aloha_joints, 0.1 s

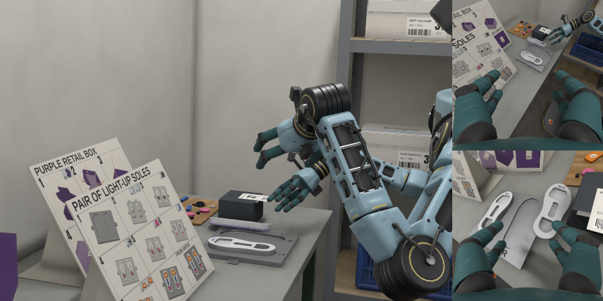R joints -5 33 12 111 67 -65 71, 513 -289 96, 63 49 -60, 43 -86 -26, 74, tips 19 -45 131, 19 45 131, -19 46 131, -19 -46 131. L joints 18 47 17 134 94 -91 78, 411 198 335, 44 -69 -57, -85 -53 0, 85, tips 19 51 131, 19 -51 131, -19 -51 131, -19 51 131. Torso joints 715. Base. Camera 167 1458 592, 27 -94 -19, -96 -28 3
[0.308, 0.816, 0.301, 2.337, 1.639, -1.582, 1.366, 0.76, 0.019, 0.051, 0.131, 0.019, -0.051, 0.131, -0.019, -0.051, 0.131, -0.019, 0.051, 0.131, -0.094, 0.578, 0.207, 1.931, 1.169, -1.131, 1.233, 0.67, 0.019, -0.045, 0.131, 0.019, 0.045, 0.131, -0.019, 0.046, 0.131, -0.019, -0.046, 0.131, 0.715, 0.000, 0.000, 0.000]

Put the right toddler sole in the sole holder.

[0.307, 0.816, 0.301, 2.337, 1.638, -1.582, 1.366, 0.77, 0.019, 0.051, 0.131, 0.019, -0.051, 0.131, -0.019, -0.052, 0.131, -0.019, 0.051, 0.131, -0.191, 0.466, 0.229, 2.023, 0.969, -0.988, 1.383, 0.67, 0.019, -0.045, 0.131, 0.019, 0.045, 0.131, -0.019, 0.046, 0.131, -0.019, -0.046, 0.131, 0.715, 0.000, 0.000, 0.000]
